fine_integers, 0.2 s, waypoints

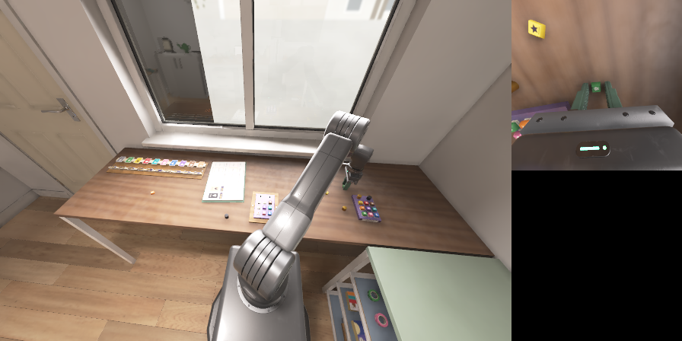R 581 -430 12, 0 0 -100, 99 -17 0, 30. Base. Camera -87 6 739, 71 7 -70, 10 -100 0
58051,-43044,1203,-24035,-20203,-2,2972,0,0,0

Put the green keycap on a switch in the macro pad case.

58008,-43020,1006,-24060,-20225,62,0,4,-7,0
